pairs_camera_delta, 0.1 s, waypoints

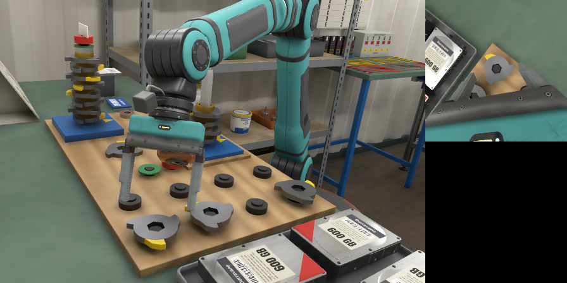R -84 86 605, -13 99 -8, -99 -12 9, 94. Camera 1255, 8 -92 -38

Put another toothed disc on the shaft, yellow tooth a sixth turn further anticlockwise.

position x=-4 y=+11 z=+1 rotation rx=-0.1 ry=+0.0 rz=+0.2
